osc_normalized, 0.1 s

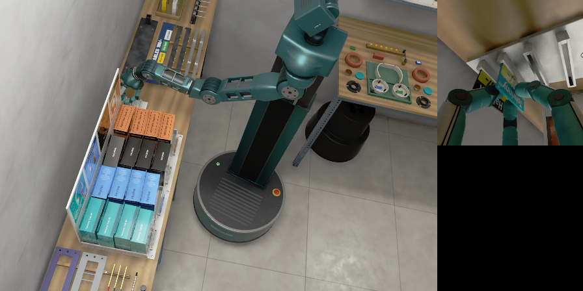R 205 -641 46, 42 -22 -88, 62 78 11, 15, tips 0 -15 153, 14 8 153, -14 8 153. Base. Camera 1152 6 1594, -52 -10 -85, -42 90 15

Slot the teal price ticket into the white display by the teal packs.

[0.000, 0.000, 0.000, 0.000, 0.000, 0.000, 0.91, 0.000, 0.020, 0.000, -0.017, -0.006, 0.001, 0.014, -0.014, 0.001, 0.000, 0.000, 0.000]
